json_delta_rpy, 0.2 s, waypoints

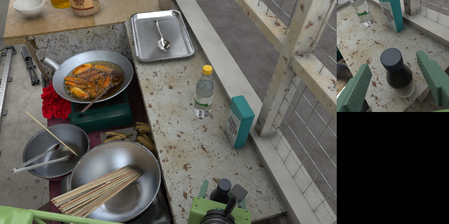R 1259 -128 168, 44 73 -53, 86 -51 0, 70. Base. Camera 1070 -384 774, 16 64 -75, 97 -25 -1

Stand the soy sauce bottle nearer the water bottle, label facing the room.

{"arm": {"position": {"x": 7.2, "y": 11.5, "z": 1.0}, "rotation": {"roll": 0.0, "pitch": -0.1, "yaw": 1.0}, "grip": 0.29}, "base": {"forward": 0.0, "left": 0.2, "turn_left": 0.0}}
